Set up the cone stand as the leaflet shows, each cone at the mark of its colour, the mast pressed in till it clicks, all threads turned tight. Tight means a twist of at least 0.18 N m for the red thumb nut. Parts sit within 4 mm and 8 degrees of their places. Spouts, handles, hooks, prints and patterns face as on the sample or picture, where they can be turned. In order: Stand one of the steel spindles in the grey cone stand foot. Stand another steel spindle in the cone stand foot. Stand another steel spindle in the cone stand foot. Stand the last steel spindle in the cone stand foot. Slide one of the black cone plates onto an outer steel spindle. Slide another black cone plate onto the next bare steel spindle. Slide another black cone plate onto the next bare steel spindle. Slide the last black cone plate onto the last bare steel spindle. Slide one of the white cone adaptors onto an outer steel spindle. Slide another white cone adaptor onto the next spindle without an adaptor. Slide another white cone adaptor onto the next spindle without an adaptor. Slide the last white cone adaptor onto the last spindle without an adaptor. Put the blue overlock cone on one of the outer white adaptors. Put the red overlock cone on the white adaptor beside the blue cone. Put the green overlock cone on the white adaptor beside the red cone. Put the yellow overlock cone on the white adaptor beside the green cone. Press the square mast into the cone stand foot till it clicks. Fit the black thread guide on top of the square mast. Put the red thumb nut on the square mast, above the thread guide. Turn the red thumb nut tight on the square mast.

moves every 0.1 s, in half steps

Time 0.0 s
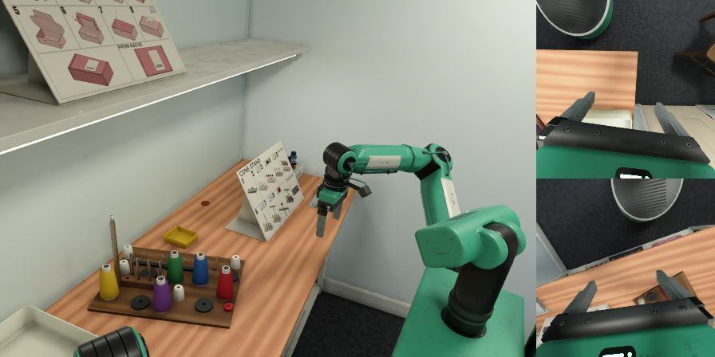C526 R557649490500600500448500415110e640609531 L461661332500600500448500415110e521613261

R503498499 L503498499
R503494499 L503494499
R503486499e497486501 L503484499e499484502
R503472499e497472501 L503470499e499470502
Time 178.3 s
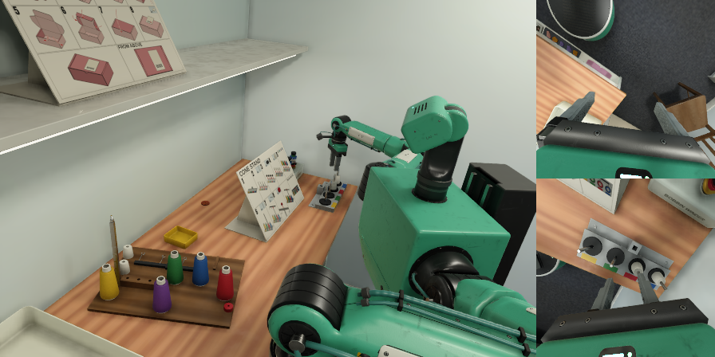C526 R592679665500600500476500597043e652630596 L518626324500600500507500400110e607578300

R449480400498494505500e529504480
R446490399498494505500e523512482
R446494399496494506500e519518484
R445498395496494506500e513514488
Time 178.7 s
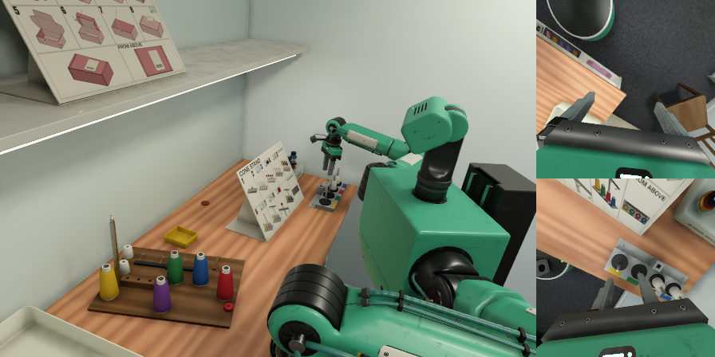C526 R580676644496600499471500596043e657632592 L518626324500600500507500400110e607578300

R445504395496494506500e506512493
R443504396498492505500e503510497
R445504397496492506500e501516497
R445504397496494506500e493516503
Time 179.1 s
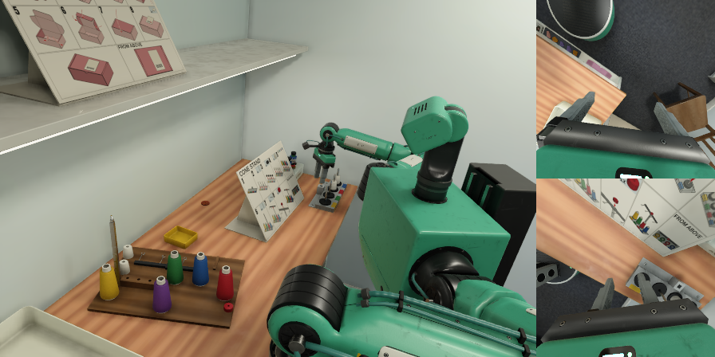C526 R569677623493600497466500594043e658634591 L518626324500600500507500400110e607578300

R445504397497494508500e490510506
R443504396497492508500e486506512
R446502399496492506500e477504518
R446502399496494506500e468506522
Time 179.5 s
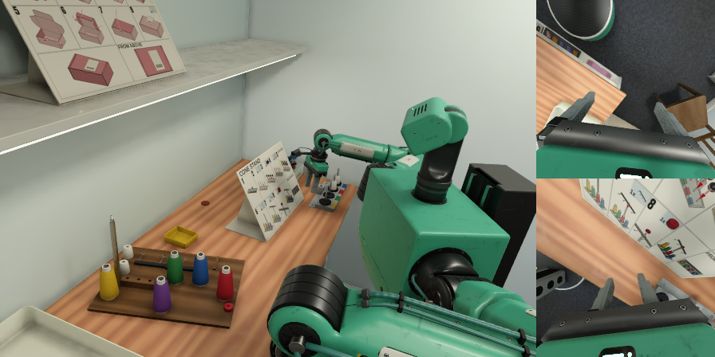C526 R557678602489599496462500592043e655636594 L518626324500600500507500400110e607578300

R446504399496494506500e459506525
R445502397496494506500e450502531
R445502397496492506500e445498535
R443502402496492506500e431496539
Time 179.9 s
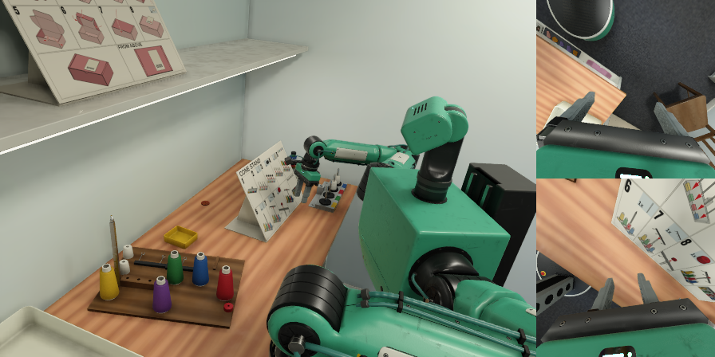C526 R547678583486599494458500591043e645636600 L517626324500600500507500400110e607578300

R439502404496492506503e416490543
R436502407496494506500e401484542
R433502409496494506500e392484542
R428502413496494506500
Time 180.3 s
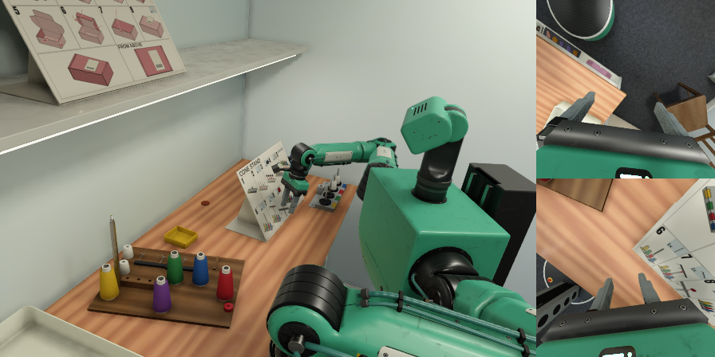C526 R533679563483598491454500589046e625633609 L517626324500600500507500400110e607578300

R423502417498494505500
R419502423498492505500
R414502427496492506500
R412502432496494506500
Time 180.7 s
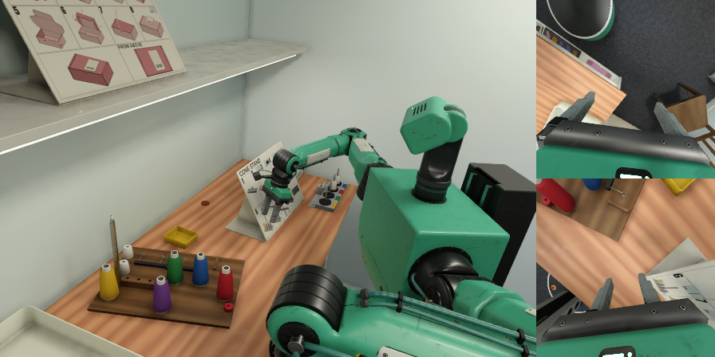C526 R513680545480597488449500586046e596626614 L517626324500600500507500400110e607578300

R408502438496494506500
R403502442496492506500
R399500448496494506500e383476472
R398500455496494506500e392478468
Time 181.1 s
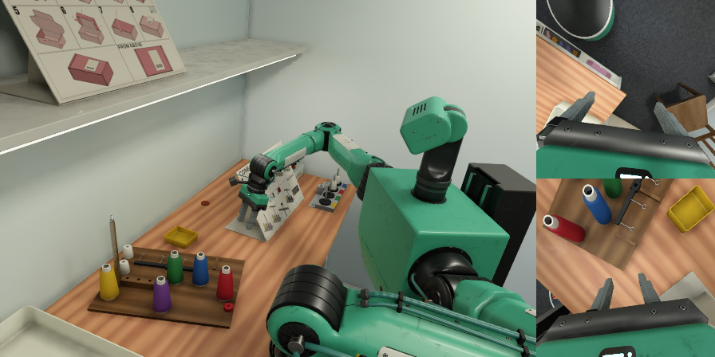C526 R492681532478596485445500583046e569621610 L517626324500600500507500400110e607578300

R395500460498494505500e400482465
R395502465498492505500e407488462
R393502470496494506500e414486457
R392500473496494506500e419490455
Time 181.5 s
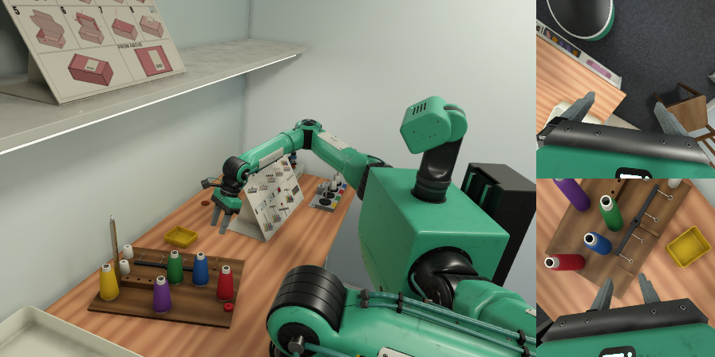C526 R469682525476595481441501581046e549618602 L517626324500600500507500400110e607578300

R390500473496494506500
R390500473499494507500
R391500475499494507500
R390500473496492506500
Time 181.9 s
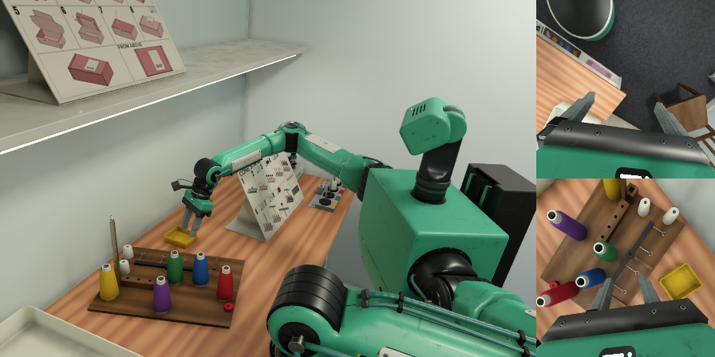C526 R446682518474594478437500578046e533618591 L517626324500600500507500400110e607579300

R391500475496494506500
R391504475496494506500e431506431
R391508475498494505500e432510424
R393512476498494505500
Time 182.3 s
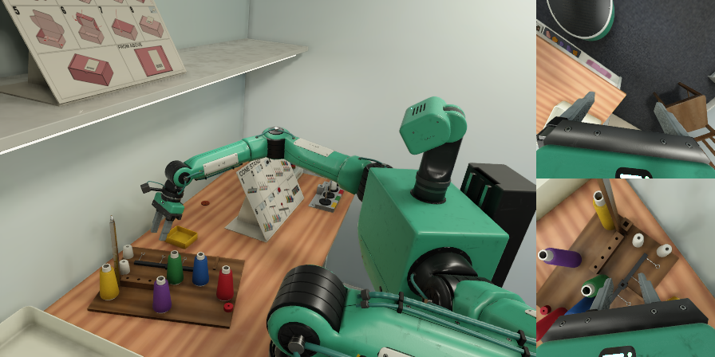C526 R423684512472593474433500574046e518619577 L517626324500600500507500400110e607578300

R398518477498494505500
R410522480498496505500
R423528486
R438540491
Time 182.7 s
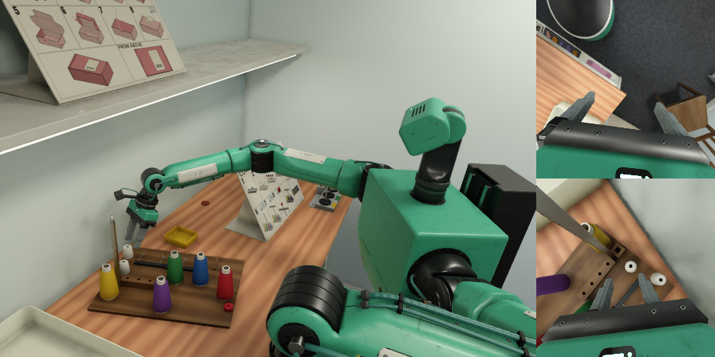C526 R404689506472592472431501572046e507626560 L517626324500600500507500400110e608579300

R455550495
R474546500
R491536506
R500520506
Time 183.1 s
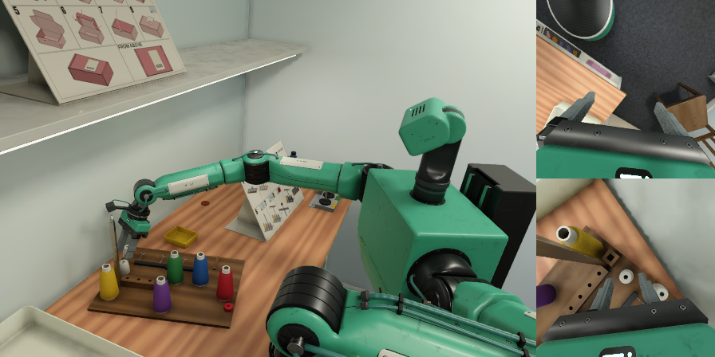C526 R399698505471592472431500573046e503632550 L517626324500600500507500400110e608579300

hold
hold
hold
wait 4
R503498503
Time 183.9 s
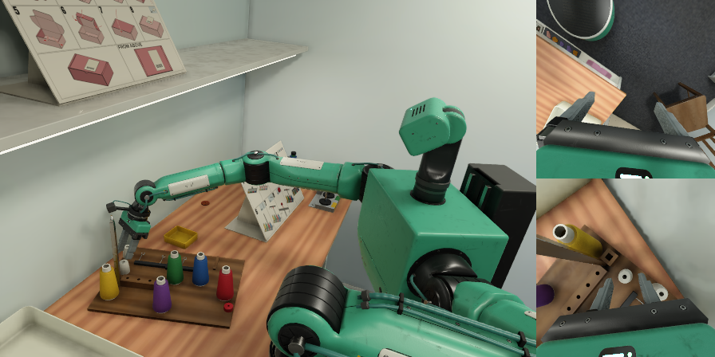C526 R399699506471592472431500573046e503633550 L517626324500600500507500400110e608579300

hold
R503498503
hold
hold
R501508497498498501500
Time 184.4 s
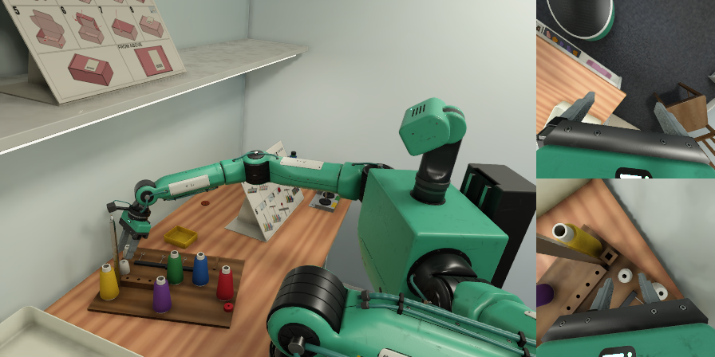C526 R399699506471592472431500573046e503633551 L517626324500600500507500400110e608579300

R501520493
R501534493
R500542496
R501544497
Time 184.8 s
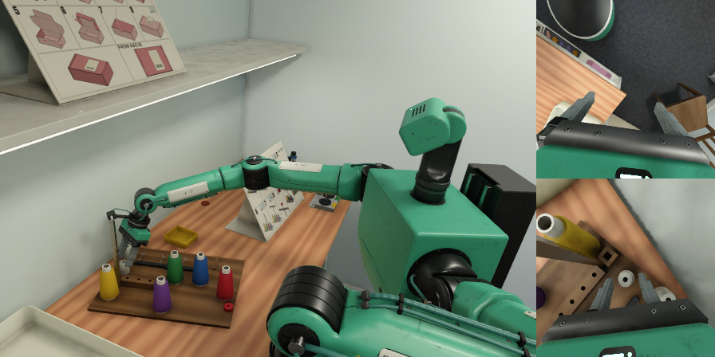C526 R399707505471591472431500572046e503637548 L517626324500600500507500400110e608579300

R502542499
R503530503
R503520503
R503508501
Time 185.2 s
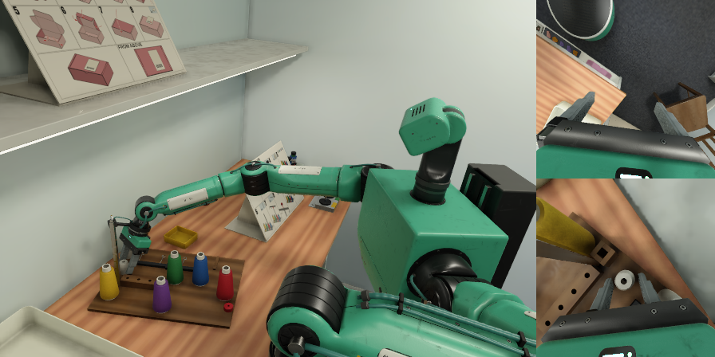C526 R399713505471591471431500572046e502641546 L517626324500600500507500400110e608579300

hold
R503498501
R503496501500500500460
R503496501500500500460
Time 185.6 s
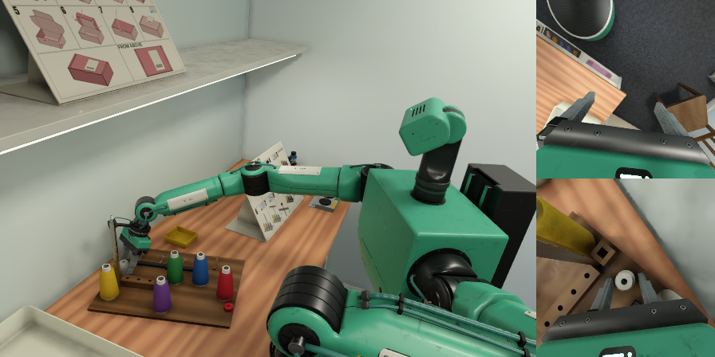C526 R399713505471591472431500572034e502641546 L517626324500600500507500400110e608579300

R503498501498500501460
R503498501498500501490
R503498503500500500490
R503498501500500500490
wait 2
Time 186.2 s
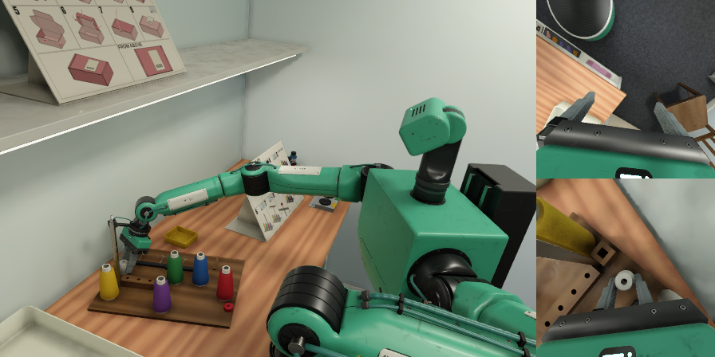C526 R399713505471591471431501572032e503641546 L517626324500600500507500400110e608579300

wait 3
R503484501
R506466504
R525442507
R547430515
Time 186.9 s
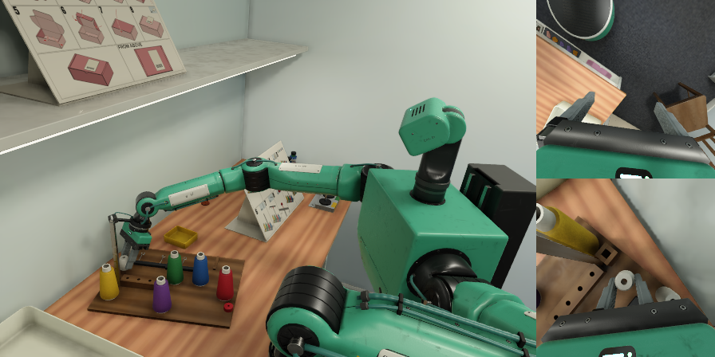C526 R401707505471591471431500572032e504637551 L517626324500600500507500400110e608579300

R574434522e536446589
R593448527e547452595
R604462529
R612472530
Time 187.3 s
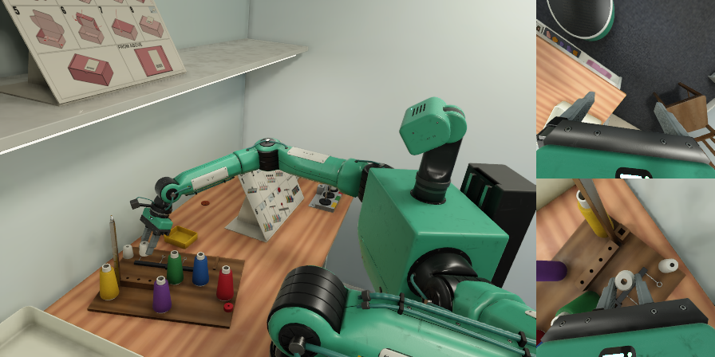C526 R415697509470591472431500572032e514627572 L518626324500600500507500400110e608579300

R609478529
R612482530
R612484530
R610486531
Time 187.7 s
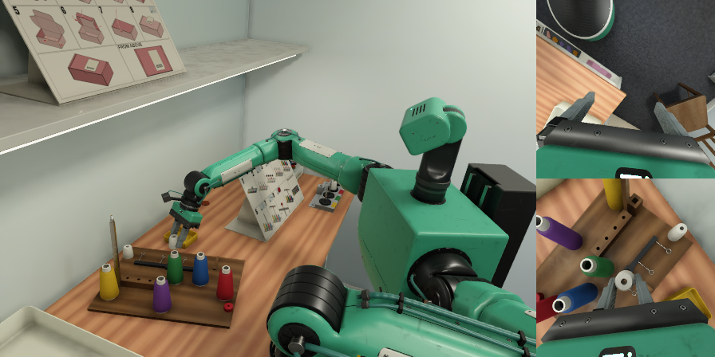C526 R441692516470591471431500572032e529624589 L517626324500600500507500400110e607579300

R612488530e576492560
R611490528e578492555
R612488530e584496552
R610488531e589500548
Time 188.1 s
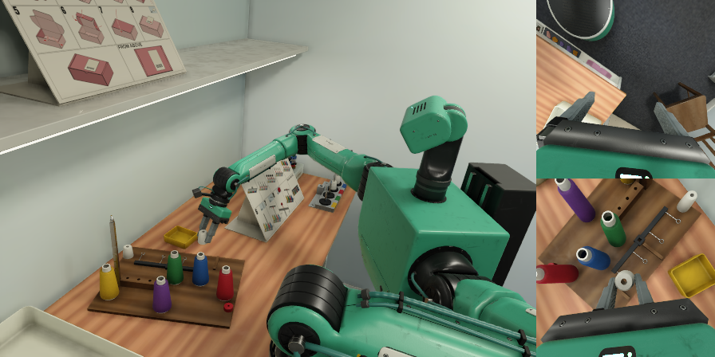C526 R464690522470591472431500572032e547622601 L518626324500600500507500400110e607578300

R610486531e594500546
R610488533
R608488538
R605488542
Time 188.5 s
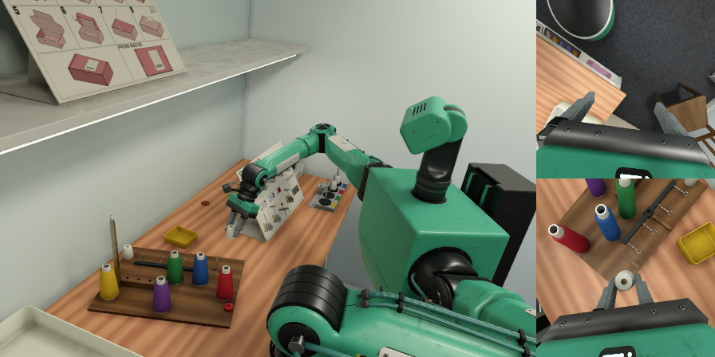C526 R487687529470591472431500572032e568623610 L517626324500600500507500400110e607578300

R603488547
R603486551
R599486557
R596488562e646516497
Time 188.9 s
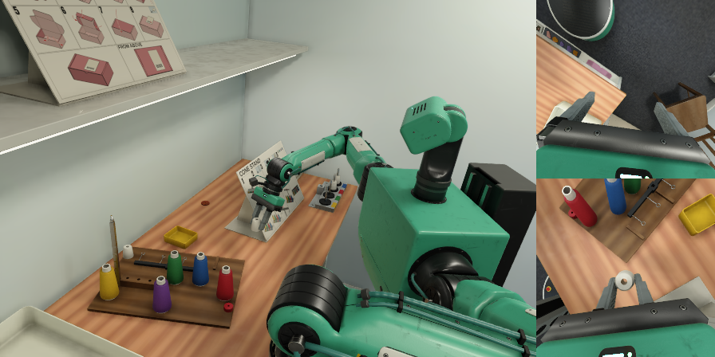C526 R505685538470591471431500572032e596625614 L517626324500600500507500400110e607578300

R590488567e646520486
R587486571e647520475
R582486575e637514464
R580488580502500499500e628516455
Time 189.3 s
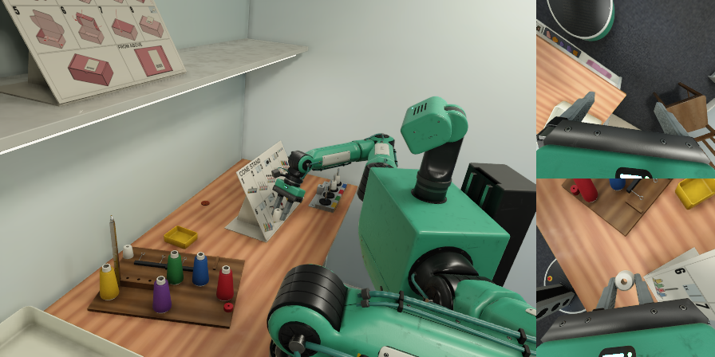C526 R526682554470591471431500572032e627629609 L518626324500600500507500400110e607578300

R576488586
R571488590
R565488592e587506449
R562488594e574508453
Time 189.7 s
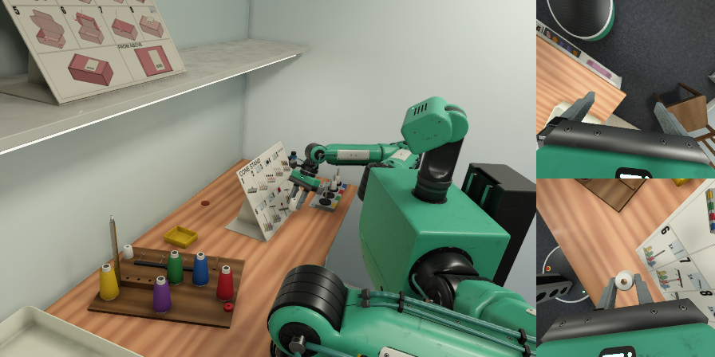C526 R541680573470591471431500572032e650631598 L518626324500600500507500400110e607578300

R558488595e559508459
R557488598e544508465
R557488598e534504471
R556490596e528496478
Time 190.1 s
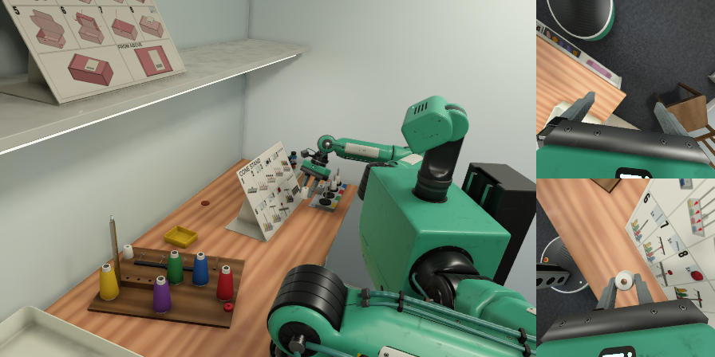C526 R553677593470591471430500572032e660633590 L518626324500600500507500400110e607578300

R555490599e521500483
R555488599e514502488
R554488597502500499500e505496496
R554490597e502496499
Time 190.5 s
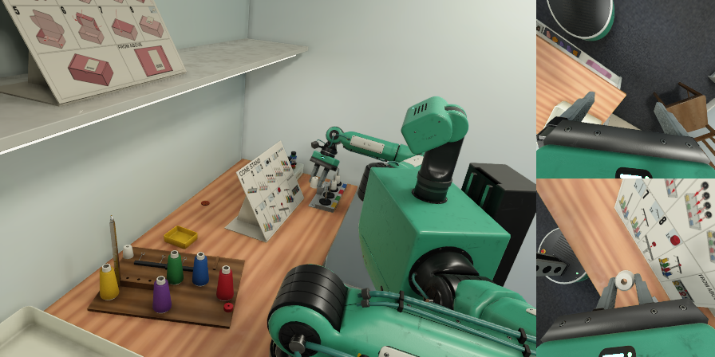C526 R565675614470591471430500572032e664633587 L518626324500600500507500400110e607578300

R555488599e497494503
R555490599e492494507
R555494599e489490511
R555496599e483492516
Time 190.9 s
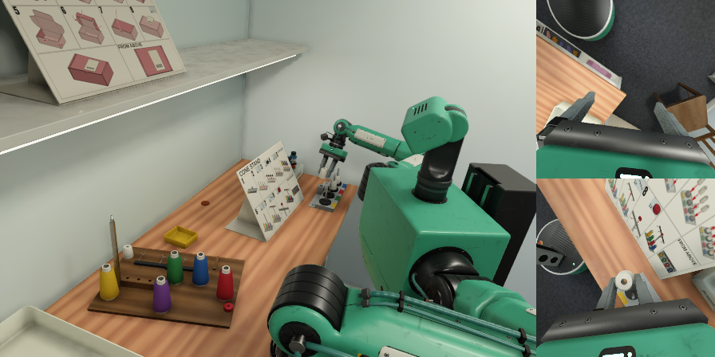C526 R577673635470591471430500572032e662631589 L518626324500600500507500400110e607578300

R554502595e476496521
R549508590e474496521
R542518578e475498519
R537528565e475502519
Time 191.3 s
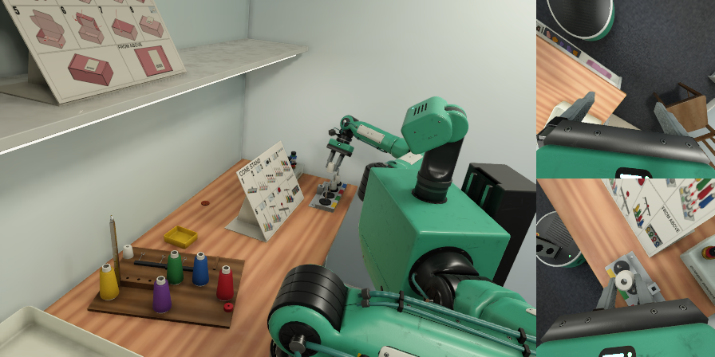C526 R587675653469591471430500572032e657631593 L518626324500600500507500400110e607578300

R526542548e479512513
R517554532e484518509
R509548516e491518504
R504534505
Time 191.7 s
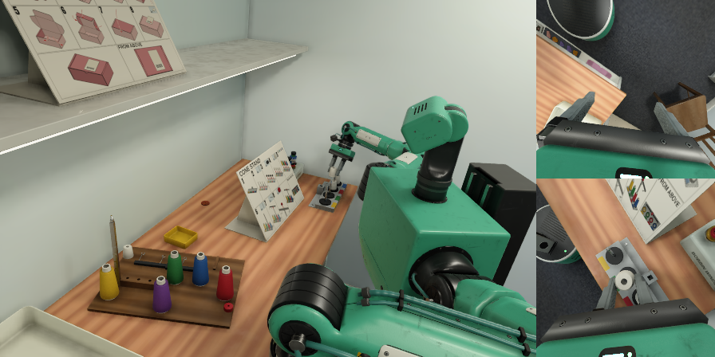C526 R591685661470591471430500572032e653634595 L518626324500600500507500400110e607578300

R500516500
hold
R501500497
hold
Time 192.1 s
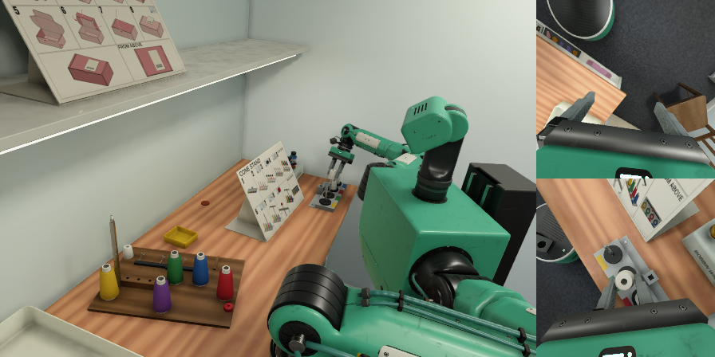C526 R591687661470591471430500572032e653635595 L518626324500600500507500400110e607578300

hold
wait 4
R498498496
hold
hold
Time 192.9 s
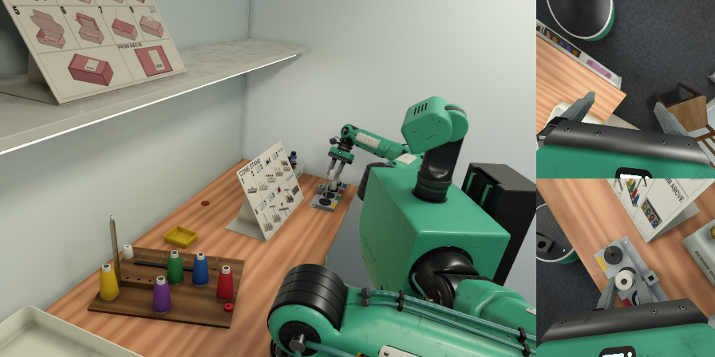C526 R591687660470591471430500572032e653635595 L518626324500600500507500400110e607578300

hold
R500502496
R500504494
R500508494
R500510496
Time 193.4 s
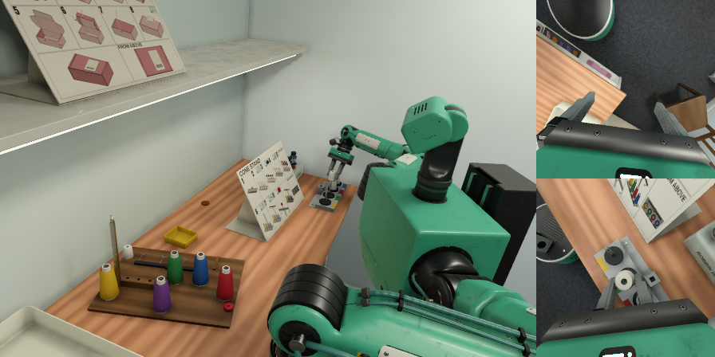C526 R591688659470591471430500572032e654635595 L518626324500600500507500400110e607578300

R501510497
R501510497
hold
R500502500
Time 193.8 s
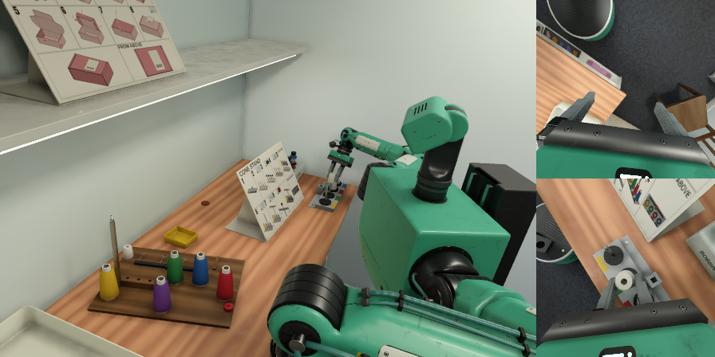C526 R591691659470591471431500572032e654636595 L518626324500600500507500400110e607578300

hold
hold
R502510499
R502526499
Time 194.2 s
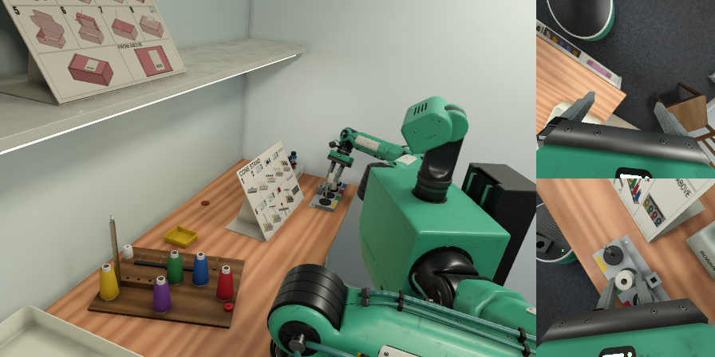C526 R591692659470591471430500572032e653636595 L518626324500600500507500400110e607578300

R503546501
R501558502e493530499
R501560502
R503550501
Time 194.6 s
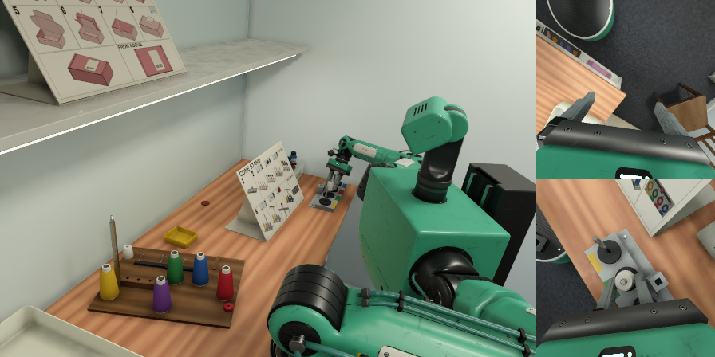C526 R591703660470591471431500572032e652641595 L518626324500600500507500400110e607578300

R503534501
R502520499
hold
hold
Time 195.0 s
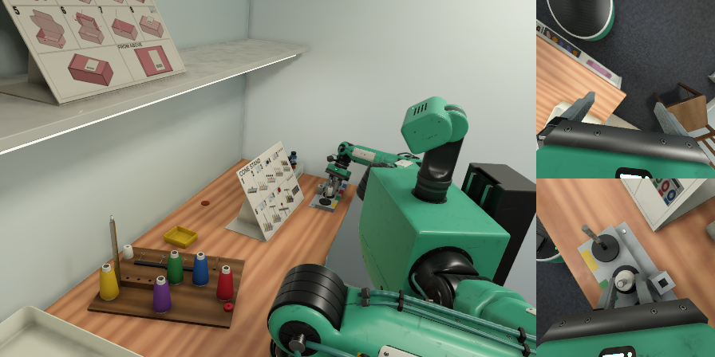C526 R591709660470591471431500572032e651643595 L518626324500600500507500400110e607578300

R502498499
hold
R500498500500500500511
hold
hold
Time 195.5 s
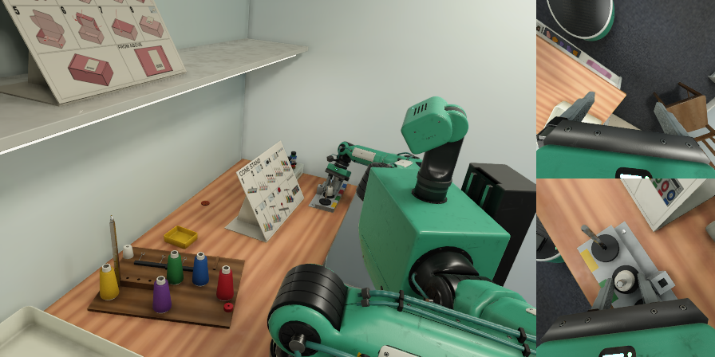C526 R591709660470591471431500572043e651643595 L518626324500600500507500400110e607578300

hold
R502496499
R502482499
R502464499
R501436497
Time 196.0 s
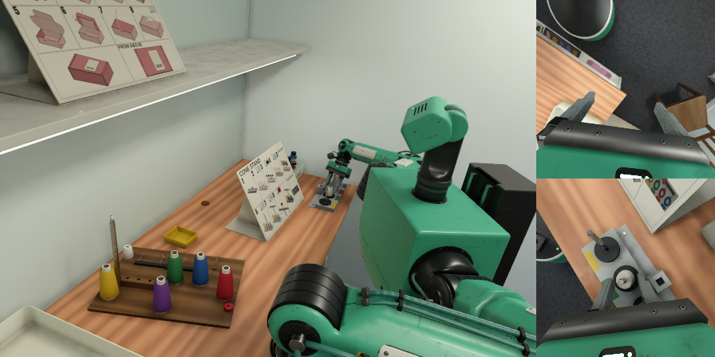C526 R591704660470591471431500572043e652641595 L518626324500600500507500400110e607578300

R501412497e512468497
R498396496e510464498
R496390491e510464498
R488394475500500500500
